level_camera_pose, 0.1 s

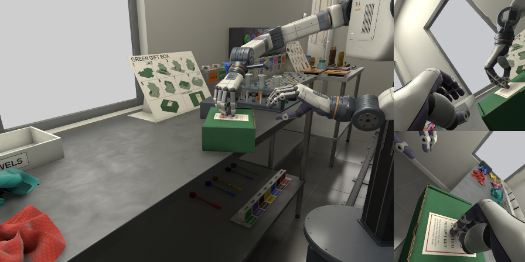R 111 255 917, -9 98 -15, -47 -17 -86, 0, tips 13 50 118, 24 46 124, 2 51 125, -12 51 122, -27 53 109. L 219 206 762, -78 53 33, 49 85 -21, 26, tips 15 -26 124, 21 -67 125, 4 -67 125, -12 -67 122, -28 -70 109. Base. Camera 348, -1 33 94, 100 2 0
R528564479491598485453483414000t500500500i500500500m500500500r500500500l500500500 L555551440422553533549585479026t500500500i500500500m500500500r500500500l500500500 B500500500

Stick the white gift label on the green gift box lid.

R533561479492599485453483414000t499491503i500506502m501499500r500501500 L555552440422553533549585479026m500501500l501500500
